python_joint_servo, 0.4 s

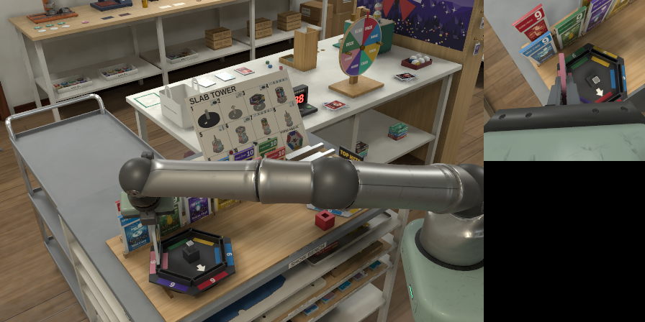R joints -37 68 -61 52 26 73 74, 738 75 1049, 14 -48 -86, -96 -27 0, 6. Torso joints 587. Base. Camera 389 890 1741, 14 -84 -53, -99 -15 -2
arm.servo_j([-0.653, 1.186, -1.066, 0.903, 0.449, 1.271, 1.292])
arm.gripper.move(0.006)
torso.move(0.587)
base.move(0.000, 0.000, 0.000)

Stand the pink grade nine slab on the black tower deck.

arm.servo_j([-0.646, 1.195, -1.064, 0.889, 0.452, 1.276, 1.302])
arm.gripper.move(0.007)
